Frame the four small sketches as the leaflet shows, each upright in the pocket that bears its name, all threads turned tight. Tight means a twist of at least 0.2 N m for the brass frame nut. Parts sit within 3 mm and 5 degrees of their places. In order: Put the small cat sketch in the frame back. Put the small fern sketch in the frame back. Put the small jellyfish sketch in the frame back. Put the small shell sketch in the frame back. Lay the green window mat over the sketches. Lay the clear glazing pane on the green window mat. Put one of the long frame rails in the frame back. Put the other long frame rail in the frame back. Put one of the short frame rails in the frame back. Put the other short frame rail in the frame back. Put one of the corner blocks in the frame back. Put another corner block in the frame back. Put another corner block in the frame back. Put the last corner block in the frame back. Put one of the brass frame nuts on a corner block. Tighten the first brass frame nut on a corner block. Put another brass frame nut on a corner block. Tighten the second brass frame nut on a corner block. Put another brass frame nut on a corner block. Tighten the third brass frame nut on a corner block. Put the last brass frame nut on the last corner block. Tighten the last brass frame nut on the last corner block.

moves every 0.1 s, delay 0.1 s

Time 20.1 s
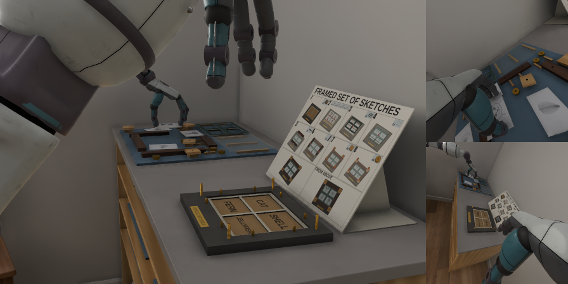C514 R507513391500600500537500593119t521486652i530630654m506630655e440544329 L458585677501600500403501476075t521489653i530396655m506392655e322548653

L521493450500514500500
L523499444499515501500
L523500442499515501500e522499505
L523501442499516500500e524496505
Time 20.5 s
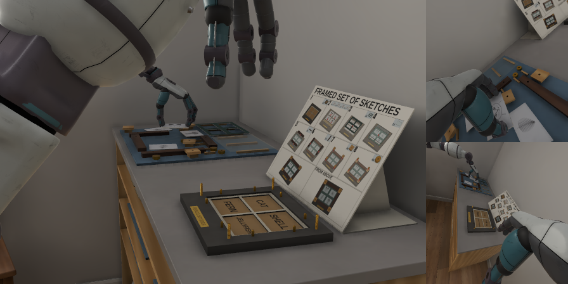C514 R507513391500600500537500593119t521486652i530630654m506630655e440544329 L467583654500600500400500497075t521489653i530396655m506392655e330548655

L523500443499516500500
L523500443499515500500
L524500442499515500500
L524500442499516500500
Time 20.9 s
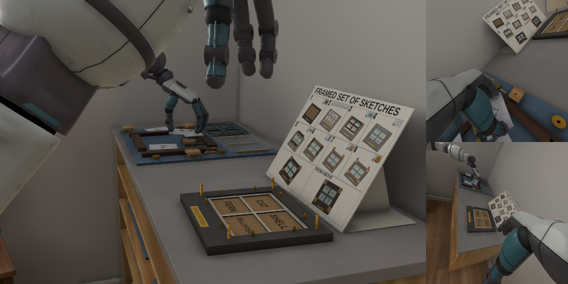C514 R507513391500600500537500593119t521486652i530630654m506630655e440544329 L477583629500600500402500520075t521489653i530396655m506392655e343547657

L523500443499516500500e537499502
L523501443500515500500e541497500
L523500443500515499500e544499498
L523500442499516499500e546499496
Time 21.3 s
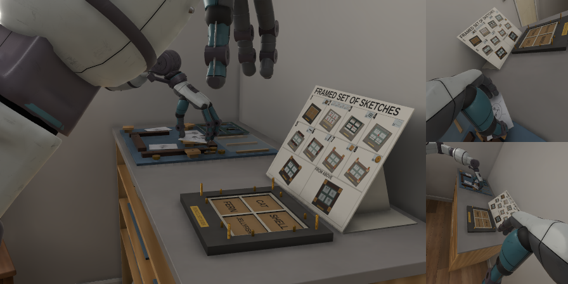C514 R507513391500600500537500593119t521486652i530630654m506630655e440544329 L487583605500600500410500543075t521489653i530396655m506392655e361547657

L523501442499515500500e546499495
L523500443499515500500e549499492
L523500443500515500500e551500489
L523500443500515500500e553502486
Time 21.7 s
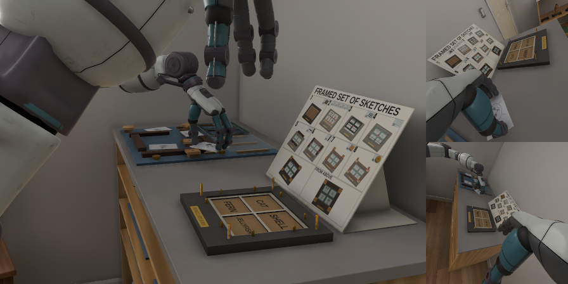C514 R507513391500600500537500593119t521486652i530630654m506630655e440544329 L497584580500600500422500562075t521489653i530396655m506392655e382546653

L522501442499515500500e553502483
L523501442499516500500e553501480
L523499443499516499500e552499477
L523500442500515499500
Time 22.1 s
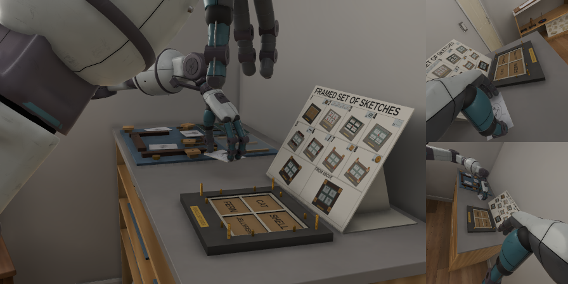C514 R507513391500600500537500593119t521486652i530630654m506630655e440544329 L507584555500600500438500579075t521489653i530396655m506392655e406546645

L522500442500515500500
L522501442500515500500e552503466
L523501443499515500500e549501464
L522501444499515499500e547502461
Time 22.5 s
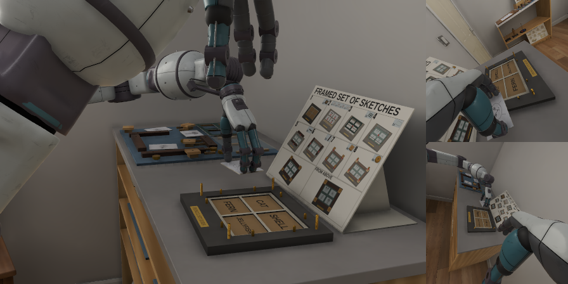C514 R507513391500600500537500593119t521486652i530630654m506630655e440544329 L517584530499600500458500591075t521489653i530396655m506392655e429547630

L520505447500514499500e542506461
L516515459500511499500e532510468
L511524473500507500500e519514479
L505528487e508515491
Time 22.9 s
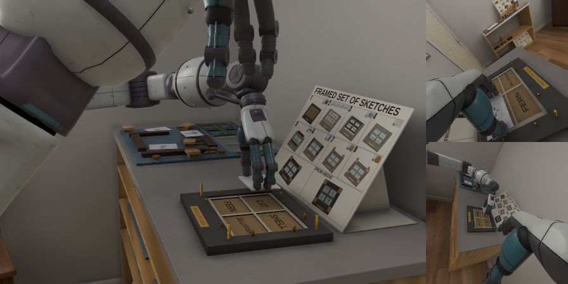C514 R508513391500600500537500593119t521486652i530630654m506630655e440544329 L525590512499600500474500596075t521489653i530396655m506392655e443551616

L501525496e501513498
L500516500
L500504500499500499500
hold
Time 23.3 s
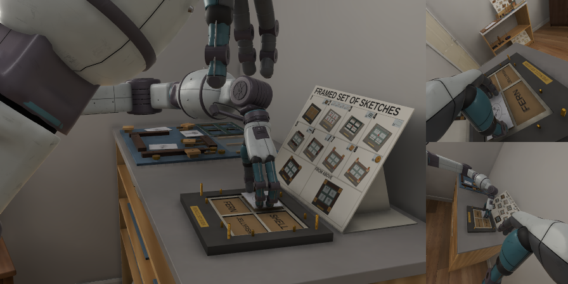C514 R507513391500600500537500593119t521486652i530630654m506630655e440544329 L525597511500600500474500597075t521489653i530396655m506392655e444555616

hold
hold
L501500501500501500500
L502501501
L501502500
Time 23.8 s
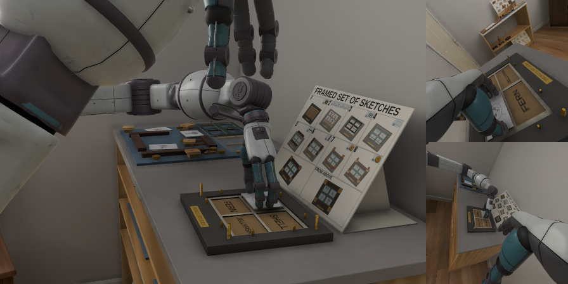C514 R507513391500600500537500593119t521486652i530630654m506630655e440544329 L525597511500600499475501597075t521489653i530396655m506392655e444555616

L500502500
L500502500
L500502500
L500502500
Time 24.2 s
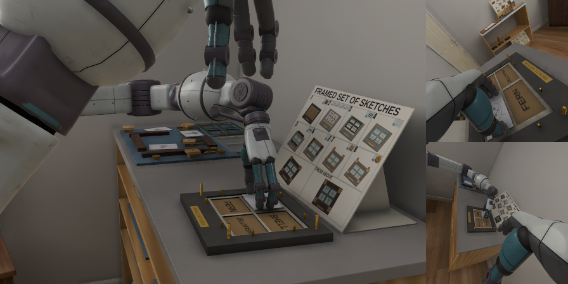C514 R507513391500600500537500593119t521486652i530630654m506630655e440544329 L525598511500600499475501597075t521489653i530396655m506392655e444556616

hold
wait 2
Lt501495500i500503500m500502500
Lt500499500i500499500m500500499
Lt500504500i500495500m500498500
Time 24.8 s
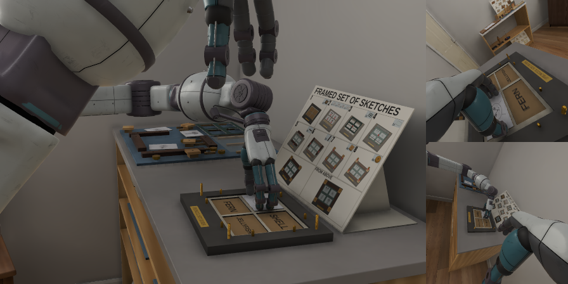C514 R507513391500600500537500593119t521486652i530630654m506630655e440544329 L525598511500600499475501597075t521489653i530396655m506392655e443556616

Lt500506500i500494500
Li500495500m500498500
hold
hold
hold
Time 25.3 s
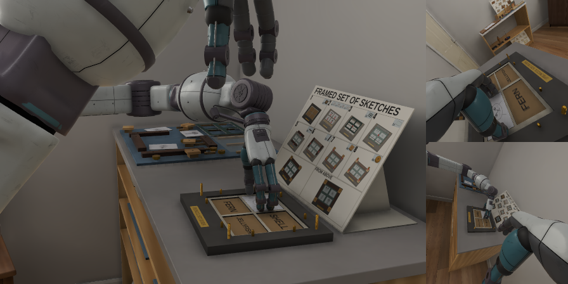C514 R507513391500600500537500593119t521486652i530630654m506630655e440544329 L525598511500600499475501597085t521494653i530390655m506389654e443556616

L500487501
L498473504500498500500t500499500i500501500m500502500
L492464516500490500500t500495500i500505500m500505500e486475517
L483465531500480500500t500492500i500508500m500508500e470470532
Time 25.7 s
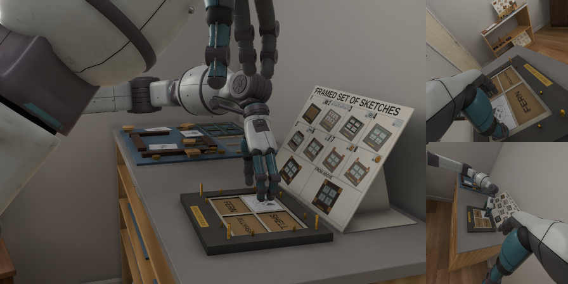C514 R508513391500600500537500593119t521486652i530630654m506630655e440544329 L524589514500600500469500595082t521493653i530391655m506391654e441551619

L476476546500472500500t500490500i500510500m500510500e454476544
L471491555500467500500t500499500i500501500m500501500e444482547
L470499558500465500500t500496500i500503500m500502500e440486544
L470499556500464500500t500500499i500502500m500503500e440486538
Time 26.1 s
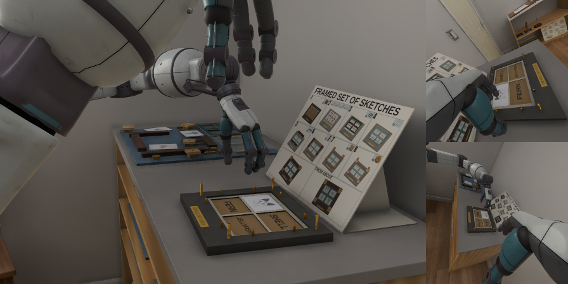C514 R507513391500600500537500593119t521486652i530630654m506630655e440544329 L512583536500600500429500571069t521486653i530398655m506397654e418542637

L470500555500464500500t500497500i500505500e442489532
L470500556500465500500t500499500i500501500m500501500e444493527
L470500557501465500500t500495500i500503500m500501500e448496522
L470501557501465501500t500498500i500501500m500501500e453498517
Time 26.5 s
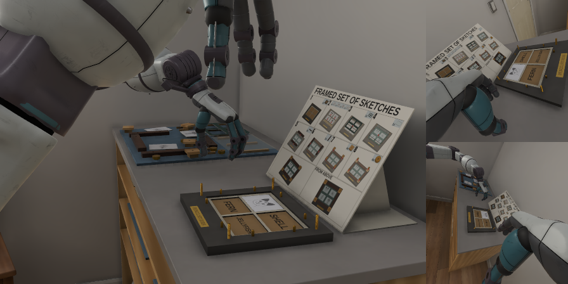C514 R507513391500600500537500593119t521486652i530630654m506630655e439544329 L499583560501600499403501525062t521483653i530402655m506401655e394539650

L471500557501465501500t500498500i500502500m500502500e455497514
L471499557501464501500i500499500m500501500e459499511
L470498556501464501500e463499508
L469500556501465501500e465499506
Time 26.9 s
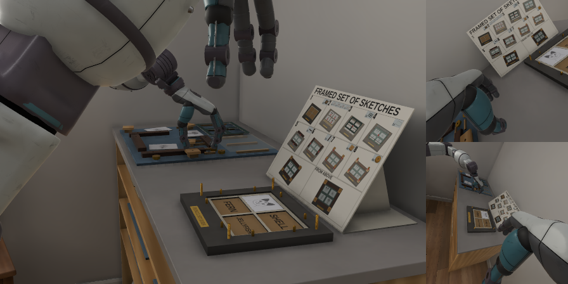C514 R507513391500600500537500593119t521486652i530630654m506630655e440544329 L486583584501600498404500472059t521482653i530402655m506402655e374539655

L470500557501465501500e467500505
L470501557501464501500e472501503
L471501557501464502500e477502502
L471500557501464502500e480501501
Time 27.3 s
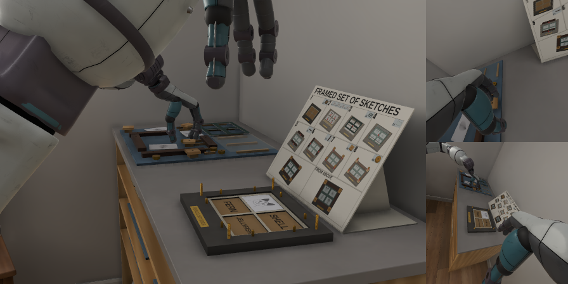C514 R507513391500600500537500593119t521486652i530630654m506630655e440544329 L473583608502600498431499427059t521482653i530402655m506402655e359539657

L470500557501464502500e481501501
L470500557502465502500e483502500
L470501557501465502500e485503500
L471502555501465502500e487503500
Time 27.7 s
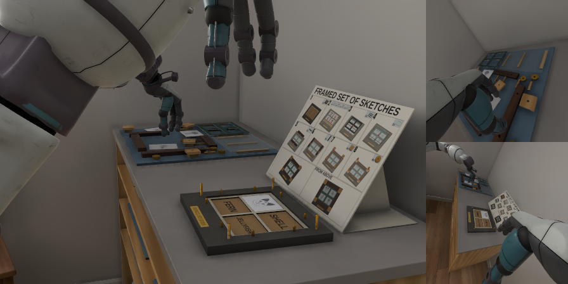C514 R507513391500600500537500593119t521486652i530630654m506630655e440544329 L460583633502600498477499403059t521481653i530402655m506402655e349541657

L475508548501469502500e491504500
L480515539501476502500i500501500e493504500
L488522524501485502500e497506500
L495524511501493502500
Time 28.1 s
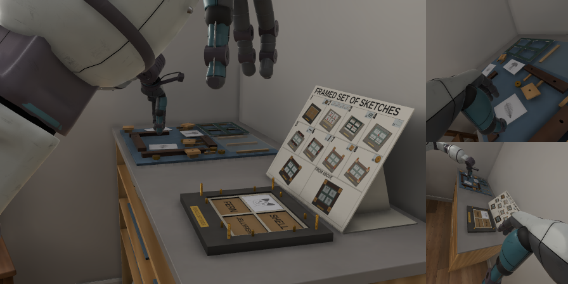C514 R507513391500600500537500593119t521486652i530630654m506630655e440544329 L451589649502600499514498401059t521481653i530402655m506402655e345543657

L499516503
hold
L500500499500500500500
hold
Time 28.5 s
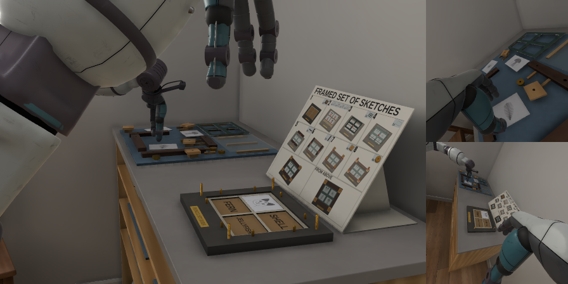C514 R507513391500600500537500593119t521486652i530630654m506630655e440544329 L450593650501600499516499401059t521481653i530403655m506402655e345544657

L501502500
L501509500
L501517500
L500520500
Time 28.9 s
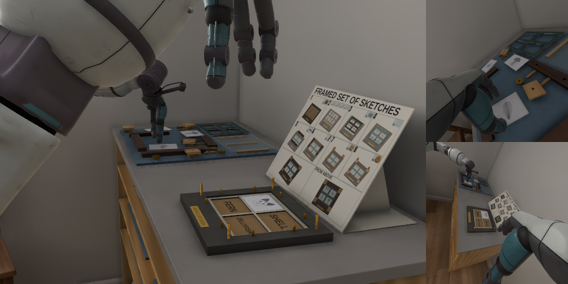C514 R507513391500600500537500593119t521486652i530630654m506630655e440544329 L451596650501600499516499401059t521481653i530403655m506402655e345545657

L500518501
L500511500
L500505500
hold
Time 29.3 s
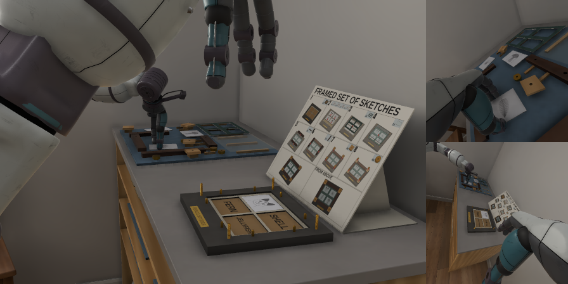C514 R507513391500600500537500593119t521486652i530630654m506630655e440544329 L451601650501600500516499401059t521481653i530402655m506402655e345546657

L500502500t500499500i500502500m500502500
Lt500495500i500505500m500505500
hold
Li500505500m500505500
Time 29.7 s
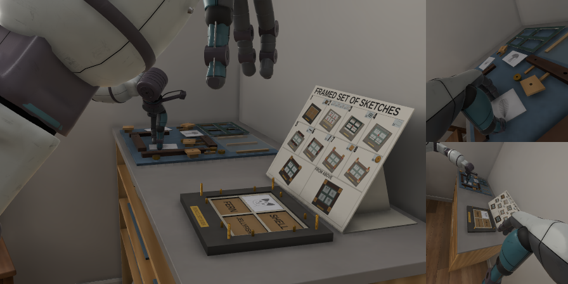C514 R507513391500600500537500593119t521486652i530630654m506630655e440544329 L451600650501600499516499401055t521479653i530405655m506404655e345546657

L500501500t500496500i500505500m500505500
Lt500496500i500506500m500505500
Lt500501500i500506500m500500499
Li500506500
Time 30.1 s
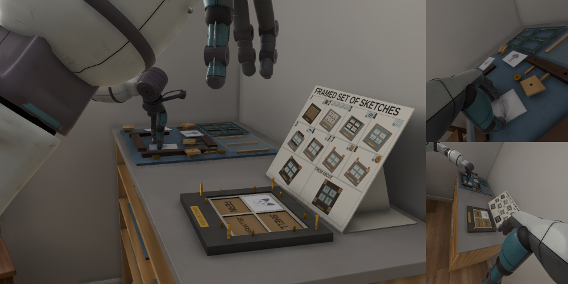C514 R507513391500600500537500593119t521486652i530630654m506630655e440544329 L451600650501600500516499401050t521478653i530410655m506406655e345546657

Lt500498500i500502500m500502500
L500501499t501494499i500504499m500503500
Lt501493499i500505499
Lm500503499
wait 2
L500490500
L500480499
L501474498500501500500
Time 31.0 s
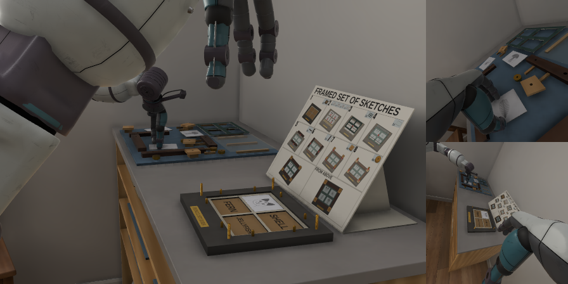C514 R507513391500600500537500593119t521486652i530630654m506630655e440544329 L451597650501600499516499401050t521478653i530410655m506406655e345545657

L502473495500504500500
L505473489500510500500
L508476481500518500500
L513485469500529501500e496495500
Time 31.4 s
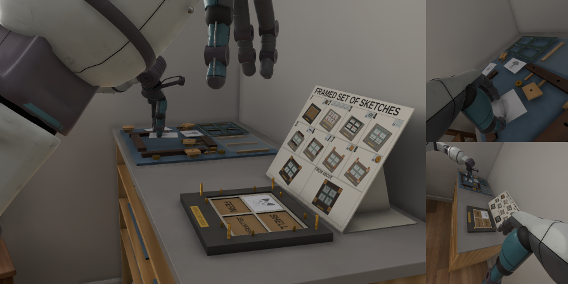C514 R507513391500600500537500593119t521486652i530630654m506630655e440544329 L452586647501600500505500400050t521478653i530410655m506406655e345543657

L517492458500538501500e494496500
L519497452499543500500e492497500
L519500451499544499500
L519500451499544499500
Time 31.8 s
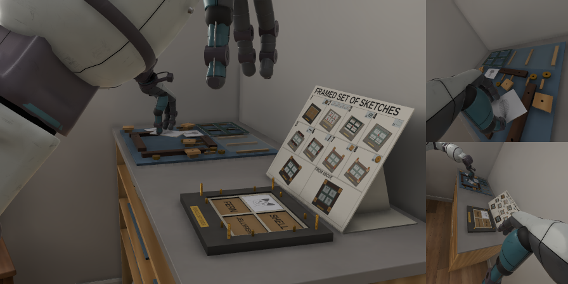C514 R507513391500600500537500593119t521486652i530630654m506630655e440544329 L460583629499600500450500413050t521478653i530410655m506406655e344542657

L519501451498545500500
L520501451498545500500
L520501451498545499500e508498500
L520501450498545499500e515498500
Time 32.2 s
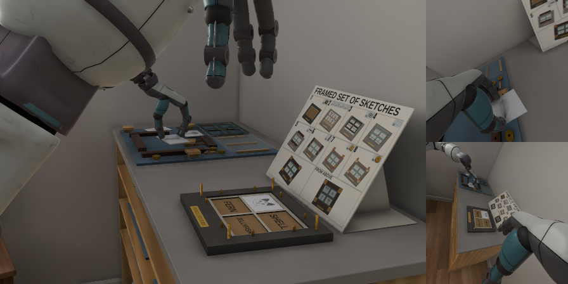C514 R507513391500600500537500593119t521486652i530630654m506630655e440544329 L468583608498600501407499462050t521478653i530410655m506406655e347542657

L520500450498545499500e523499500
L520501451498545500500e530499500
L521500451498545500500e538499499
L521501451498544500500e546502497
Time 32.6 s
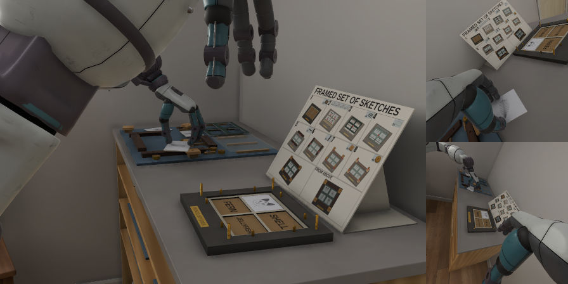C514 R507513391500600500537500593119t521486652i530630654m506630655e440544329 L476583587499600502404498528050t521478653i530410655m506406655e360541657

L521501450498544500500e553502494
L521501450498545500500
L521500450498545500500
L520501450498545501500e571509479
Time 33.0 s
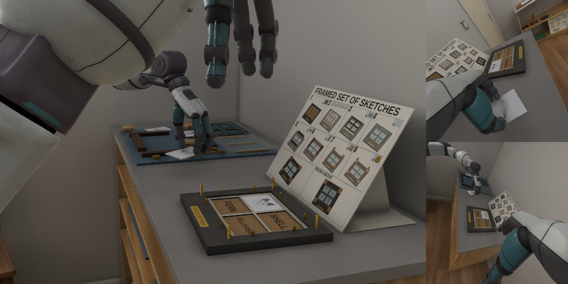C514 R507513391500600500537500593119t521486652i530630654m506630655e440544329 L485583566501600501442499581050t521478653i530410655m506406655e386543652

L520501449499545501500e576508471
L521501449500544501500e579509463
L520500449500544501500e579508455
L520501449500545501500e575506449
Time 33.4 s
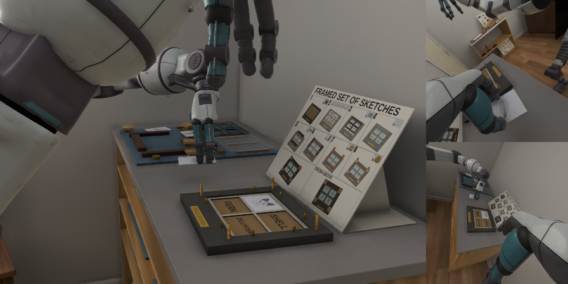C514 R507513391500600500537500593119t521486652i530630654m506630655e440544329 L494583545501600500504500600050t521478653i530410655m506406655e418547638

L520500449500545501500e573503441
L520501449500544501500e568501435
L520501449501544501500e563499429
L519502450501544500500e556490426
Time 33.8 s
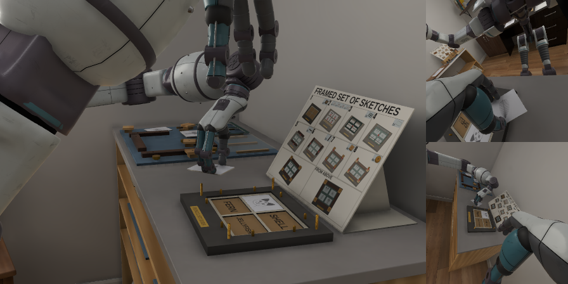C514 R507513391500600500537500593119t521486652i530630654m506630655e440544329 L502583523501600498565501576050t521478653i530410655m506406655e447547611

L518506453501541500500e545479429
L514515464502532500500e530476444
L509525476502522500500e519486460
L504529489501511499500e510502480
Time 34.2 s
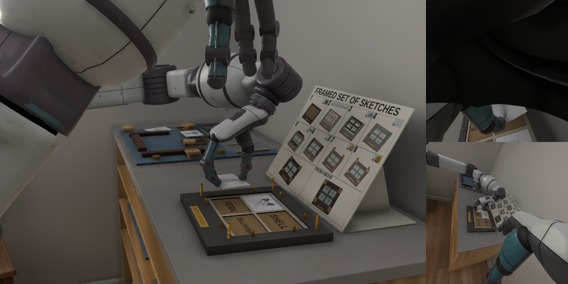C514 R507513390500600500537500593119t521486652i530630654m506630655e440544329 L509588506499600499595501531050t521478653i530410655m506406655e462541587

L502525496500504499500e503510494
L500516500
L500505500
hold
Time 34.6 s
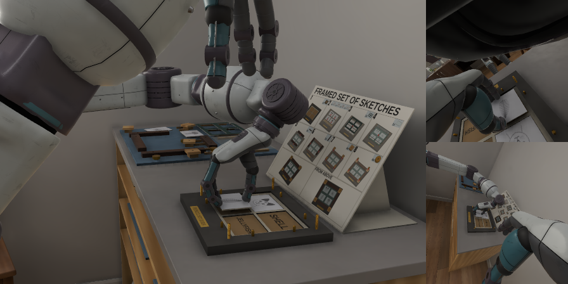C514 R508513391500600500537500593119t521486652i530630654m506630655e440544329 L510597504500600499597501525050t521478653i530410655m506406655e463544586

hold
hold
hold
L499501500500499500500
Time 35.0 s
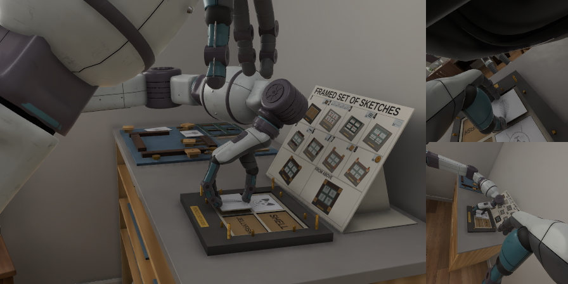C514 R507513391500600500537500593119t521486652i530630654m506630655e440544329 L510596504500600499597500525050t521478653i530410655m506406655e463544586

L499503500
L500504500500500500500
L500504500
L500503500
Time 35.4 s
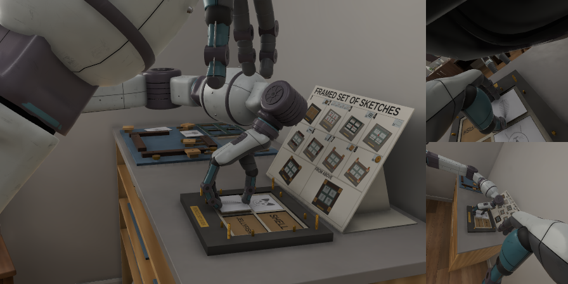C514 R507513391500600500537500593119t521486652i530630654m506630655e440544329 L510598504500600499597500525050t521478653i530410655m506406655e463545586

L500502500
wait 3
Lt500494499i500503499
Lt500498500i500499500m500500499
Lt500502500i500494500m500498500
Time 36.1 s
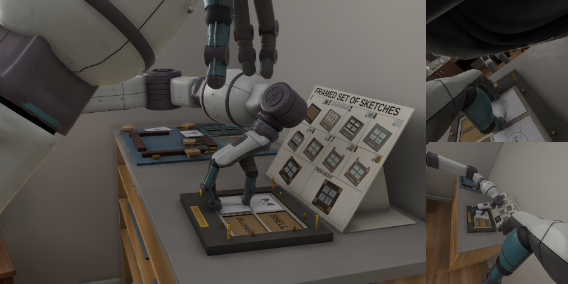C514 R507513391500600500537500593119t521486652i530630654m506630655e440544329 L510598504500600499597500525050t521478653i530410655m506406655e463545586

Lt500503500i500493500m500497500
hold
hold
hold
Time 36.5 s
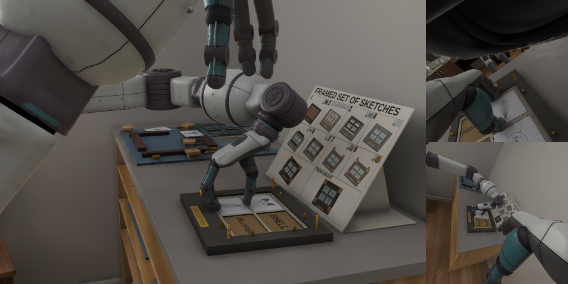C514 R507513391500600500537500593119t521486652i530630654m506630655e440544329 L510598504500600499597500525057t521481653i530403655m506403654e463545586

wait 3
L500488500
L499474503500499500500t500501500i500499500m500499500e498486503
L497464516500493500500e491479517
L495464532500485500500e481481535
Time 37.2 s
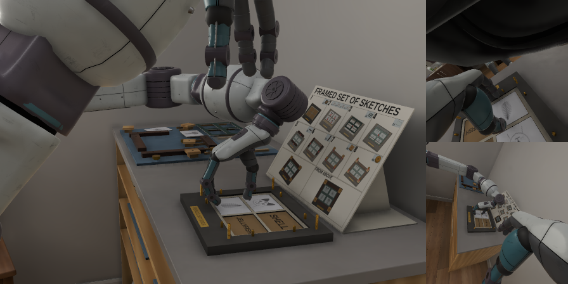C514 R508513391500600500537500593119t521486652i530630654m506630655e440544329 L510591505500600499596500527058t521481653i530403655m506403654e461540589

L493476549500477500500e471489551
L491491559500472500500e462496560
L491500563500471501500e455501562
L490501563499471501500e452504559
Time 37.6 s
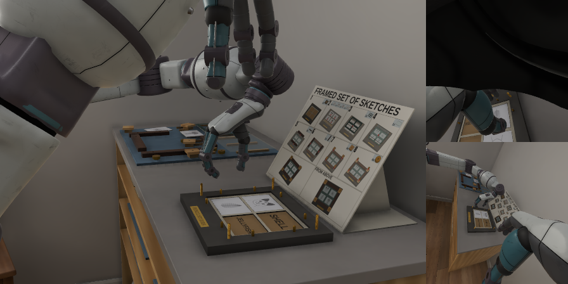C514 R507513391500600500537500593119t521486652i530630654m506630655e439544329 L506583526501600500581499559059t521481653i530403655m506402654e446536612

L490501562499471500500e449504555
L490500562500471500500e448502549
L490499562500471500500e445502545
L490500562499471500500e445503540
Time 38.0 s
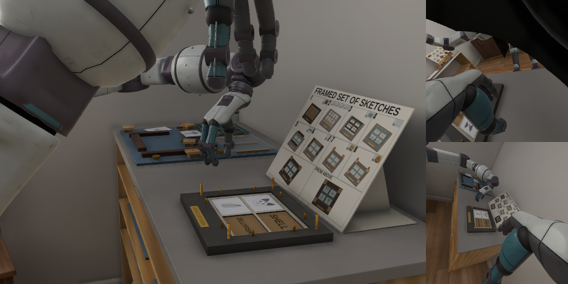C514 R507513391500600500537500593119t521486652i530630654m506630655e440544329 L502583553501600500548500587059t521482653i530403655m506402654e423538634

L490500562499471500500e443502536
L490499562500471500500e443500531
L490500561500471500500e445499526
L490500561500471500500e447502522
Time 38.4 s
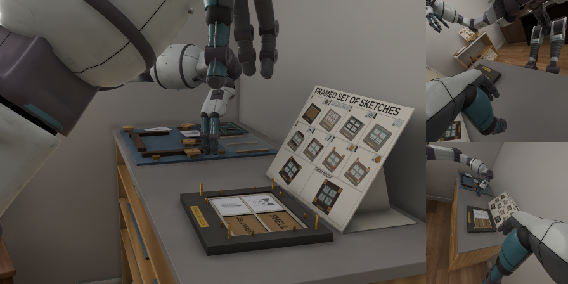C514 R507513391500600500537500593119t521486652i530630654m506630655e440544329 L497583579500600500506500600059t521482653i530403655m506402654e398538648

L490501562500471500500e447503519
L490500562500471500500e450501515
L491499561500471500500e451500512
L490499561501471499500e455500509
